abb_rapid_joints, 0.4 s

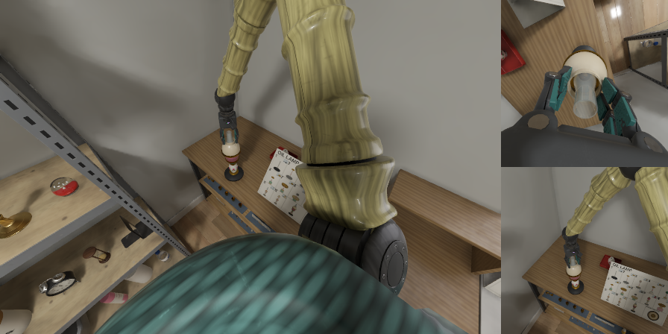R joints 138 18 -4 106 -20 -32 31, 712 -389 302, 1 0 -100, 48 87 1, 54. Torso joints 793. Base. Head -39 50. Camera 111 -49 878, 50 -40 -76, -62 -78 0
MoveAbsJ [138.1,18.2,-4.1,105.7,-19.9,-31.5,30.6], vmax, fine, tool0;
g_MoveTo 53.7;
Set_torso [793.2];
Set_base [0.0,0.0,0.0];
Set_head [-38.6,49.8];

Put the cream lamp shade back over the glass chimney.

MoveAbsJ [137.3,18.2,-4.1,105.5,-19.9,-31.0,30.6], vmax, fine, tool0;
g_MoveTo 46.1;
Set_head [-38.5,49.7];
